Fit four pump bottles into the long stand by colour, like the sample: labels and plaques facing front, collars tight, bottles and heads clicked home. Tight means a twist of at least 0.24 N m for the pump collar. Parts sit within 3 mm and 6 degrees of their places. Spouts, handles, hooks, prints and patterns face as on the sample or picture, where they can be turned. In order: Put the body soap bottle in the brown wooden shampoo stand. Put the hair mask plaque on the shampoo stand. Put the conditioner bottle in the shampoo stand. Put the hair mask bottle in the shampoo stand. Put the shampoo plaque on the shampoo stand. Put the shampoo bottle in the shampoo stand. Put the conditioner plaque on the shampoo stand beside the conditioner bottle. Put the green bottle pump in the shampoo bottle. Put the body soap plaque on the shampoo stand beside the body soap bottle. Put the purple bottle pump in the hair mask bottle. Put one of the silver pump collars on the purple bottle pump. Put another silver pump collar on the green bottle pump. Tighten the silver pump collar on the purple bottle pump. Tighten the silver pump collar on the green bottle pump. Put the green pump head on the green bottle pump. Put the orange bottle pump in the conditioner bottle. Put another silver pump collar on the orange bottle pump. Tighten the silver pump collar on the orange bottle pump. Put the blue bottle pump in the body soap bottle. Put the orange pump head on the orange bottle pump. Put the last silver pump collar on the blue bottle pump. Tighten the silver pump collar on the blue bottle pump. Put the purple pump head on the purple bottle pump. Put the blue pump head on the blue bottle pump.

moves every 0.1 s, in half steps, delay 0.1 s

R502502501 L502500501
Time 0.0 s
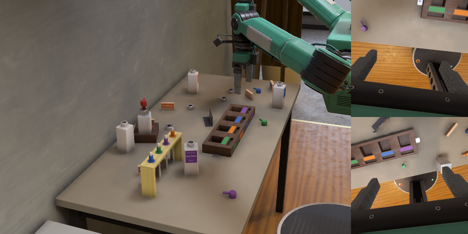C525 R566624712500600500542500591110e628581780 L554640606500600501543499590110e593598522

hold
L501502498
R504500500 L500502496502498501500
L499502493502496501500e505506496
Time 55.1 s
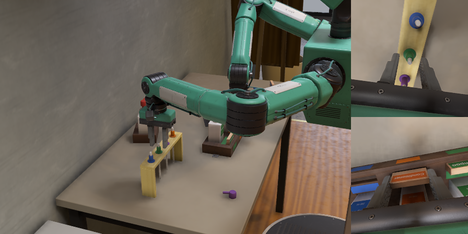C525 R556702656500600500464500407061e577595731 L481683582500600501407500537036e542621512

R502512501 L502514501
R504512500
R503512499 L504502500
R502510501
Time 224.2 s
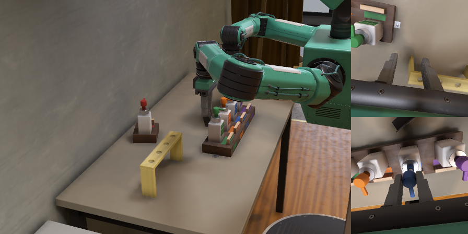C525 R551671685499600500536500593023e592628767 L524665613501600501463501407041e539602522

hold
L503500499
hold
R503506499
R503514499500498500500
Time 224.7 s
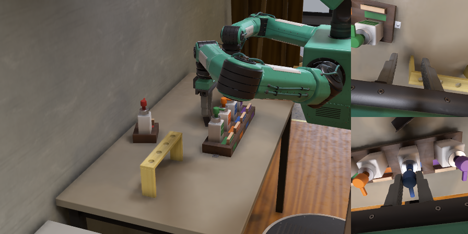C525 R551672685499600500536500593023e592628768 L524665614501600501463501407041e539601522

R502518501
R502516501
R502516501
R503516499
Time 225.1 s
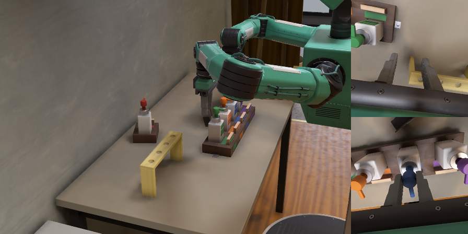C525 R551674685499600500535500594023e592630768 L524665614501600501463501407041e539601522

R503518499
R503522499
R502526501
R503528499
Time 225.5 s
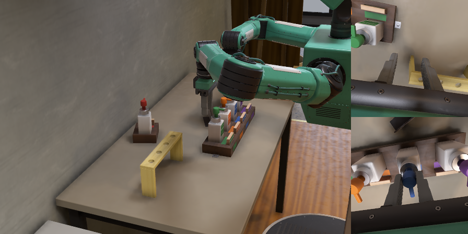C525 R551677685499600500535500594023e592631768 L524665614501600501463501407041e539601522

R503536499
R503542499
R503548499
hold
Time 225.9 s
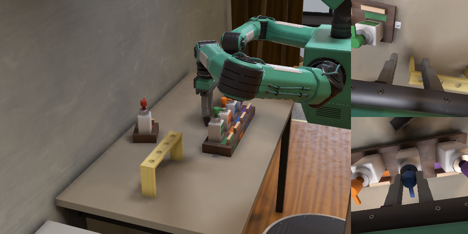C525 R551678685498600501535500594023e592632768 L524665614501600501463501407041e539601522

hold
hold
hold
R503528499
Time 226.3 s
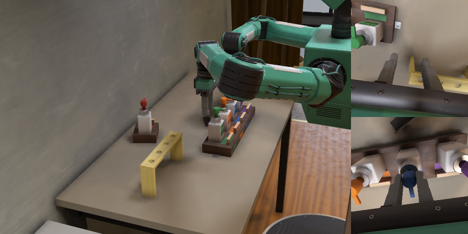C525 R551678685498600500535500594023e592632768 L524665614501600501463501407041e539601522

R503512499
R503504499
R503500499
hold
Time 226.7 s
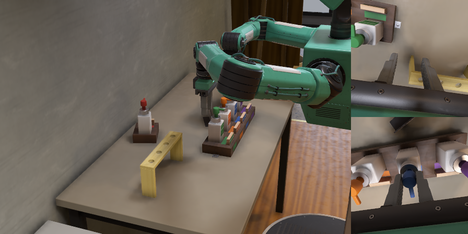C525 R551678685499600500535500594023e592632768 L524666614501600501463501407041e539602522

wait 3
R503504499
R503508499
hold
R503508499498500499518
hold
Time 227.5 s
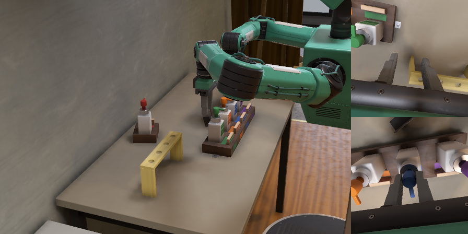C525 R551678685499600500535500594023e592632768 L524665614501600501463501407041e539601522

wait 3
R502502501
hold
hold
R503498499
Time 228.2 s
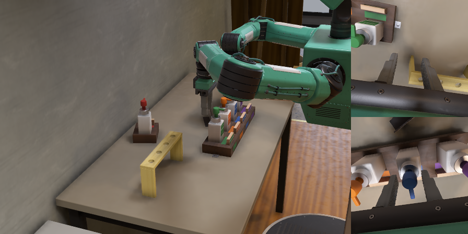C525 R551679685499600500535501594041e592633768 L524665614501600501463501407041e539601522

R503486499
R502468501
R502444501
R503426499
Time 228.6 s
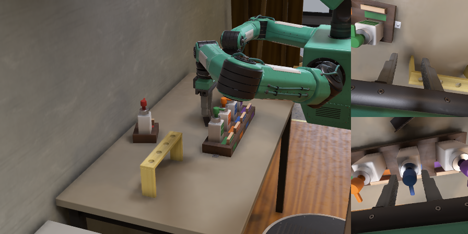C525 R551676685499600500535501594041e592631768 L524665614501600501463501407041e539601522

R503418499
R503420499e502436492
R502440501e507434495
R503462499e508450498
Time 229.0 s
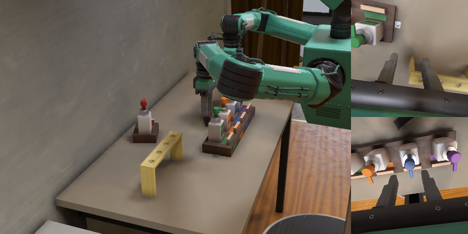C525 R551659685499600500535501594041e592621767 L524665614501600501463501407041e539601522

R503484499
R502496501
hold
hold
